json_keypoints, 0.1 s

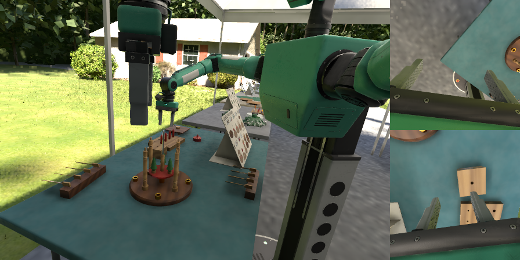R 528 -398 201, 4 8 -100, 92 -38 0, 54. L 588 369 450, 0 0 -100, 0 -100 0, 110. Base. Camera 564 685 515, -17 -94 -30, -98 15 8
{"right": {"points": [523.4, -407.5, 320.6, 493.8, -383.6, 201.0, 562.0, -411.8, 201.2]}, "left": {"points": [588.4, 368.8, 570.5, 588.2, 303.7, 450.5, 588.1, 433.7, 450.4]}, "base": [0.0, 0.0, 0.000]}

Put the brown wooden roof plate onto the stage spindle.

{"right": {"points": [504.7, -457.3, 312.2, 481.9, -425.4, 193.0, 543.4, -466.1, 193.1]}, "left": {"points": [588.4, 368.7, 570.2, 588.3, 303.8, 450.1, 588.2, 433.8, 450.2]}}
